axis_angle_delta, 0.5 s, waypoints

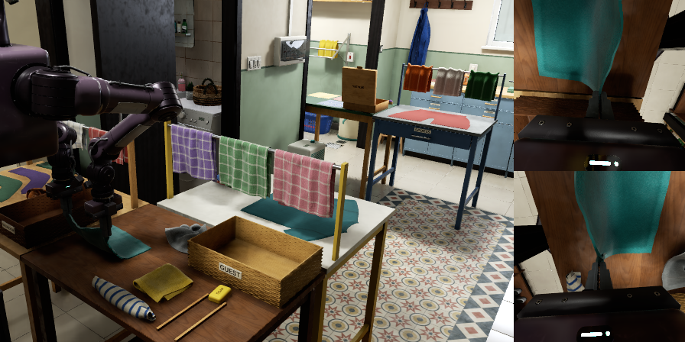R 304 -15 124, 1 0 -100, 100 1 1, 2. L 303 212 125, 0 0 -100, -100 -1 0, 2. Base. Camera -465 -1200 839, 75 57 -34, 61 -79 3

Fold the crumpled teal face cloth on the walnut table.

right position: 2.8 -0.2 0.0; rotation: 0.07 0.53 -0.84 1.2; gripper: 0.0
left position: 3.5 -0.2 -0.1; rotation: -0.13 0.03 -0.99 1.2; gripper: 0.0
base: 0.0 0.0 0.0
